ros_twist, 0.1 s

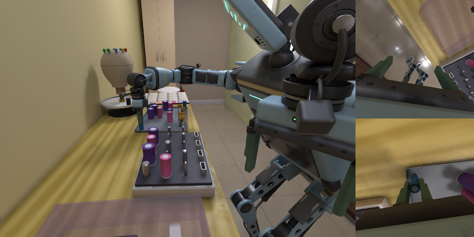R 589 -380 57, 0 0 -100, -21 -98 0, 25. L 404 331 219, 0 0 -100, 47 -88 0, 110. Base. Camera 619 498 414, -23 -90 -38, -97 26 -2

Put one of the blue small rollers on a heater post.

right_twist: {linear: {x: 0.000, y: 0.000, z: 0.009}, angular: {x: 0.00, y: 0.00, z: 0.00}}
right_gripper: {position: 0.021}
left_twist: {linear: {x: 0.000, y: 0.000, z: 0.000}, angular: {x: 0.00, y: 0.00, z: 0.00}}
left_gripper: {position: 0.110}
cmd_vel: {linear: {x: 0.000, y: 0.000}, angular: {z: 0.00}}
